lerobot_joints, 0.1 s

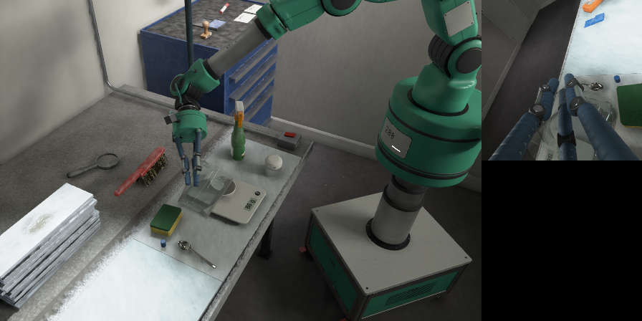R joints 12 33 58 39 -113 -74 -134, 902 83 202, 16 88 -46, 99 -13 10, 16. Torso joints 160. Camera 1057 869 944, -27 -72 -64, -95 32 3
{"j1.pos": 12.0, "j2.pos": 32.9, "j3.pos": 57.6, "j4.pos": 39.5, "j5.pos": -112.5, "j6.pos": -74.2, "j7.pos": -133.7, "grip.pos": 12, "t1.pos": 159.5}

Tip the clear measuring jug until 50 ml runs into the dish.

{"j1.pos": 12.1, "j2.pos": 32.2, "j3.pos": 59.4, "j4.pos": 37.8, "j5.pos": -112.7, "j6.pos": -74.5, "j7.pos": -133.1, "grip.pos": 0, "t1.pos": 159.7}
